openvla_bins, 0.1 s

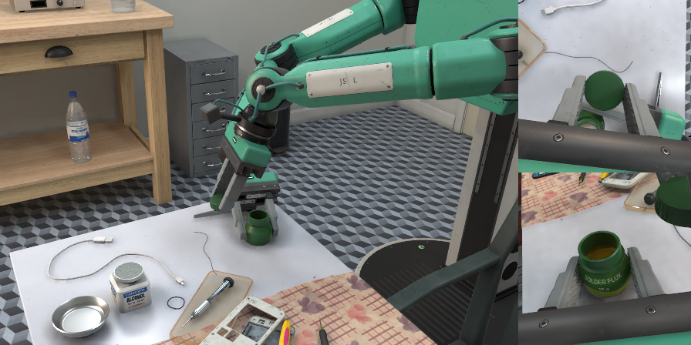R -1 105 988, 19 74 -65, -98 7 -21, 49. L -63 43 946, -40 86 31, -30 -45 84, 41. Camera 564, 2 -89 -45

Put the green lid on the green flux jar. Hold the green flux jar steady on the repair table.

128 128 128 128 128 128 90 141 128 130 128 128 128 72
